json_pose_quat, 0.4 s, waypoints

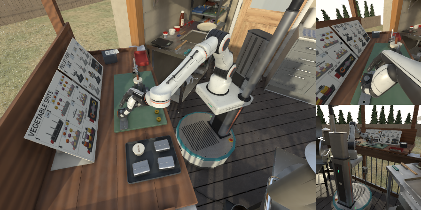R 804 98 1040, 64 -10 -76, -16 -99 0, 31, tips 21 30 176, 22 102 178, 9 64 89, -14 61 80, -31 59 72. Base. Camera 819 696 1649, -25 -66 -71, -94 35 0
{"arm": {"position": [0.804, 0.098, 1.040], "rotation": [0.027, 0.934, -0.077, 0.347], "gripper": 0.031, "thumb": [0.021, 0.030, 0.176], "index": [0.022, 0.102, 0.178], "middle": [0.009, 0.064, 0.089], "ring": [-0.014, 0.061, 0.080], "little": [-0.031, 0.059, 0.072]}, "base": [0.000, 0.000, 0.000]}

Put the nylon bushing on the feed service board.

{"arm": {"position": [0.802, 0.096, 1.130], "rotation": [0.027, 0.935, -0.077, 0.346], "gripper": 0.041, "thumb": [0.021, 0.023, 0.176], "index": [0.021, 0.109, 0.178], "middle": [0.009, 0.063, 0.103], "ring": [-0.014, 0.058, 0.090], "little": [-0.030, 0.056, 0.081]}}
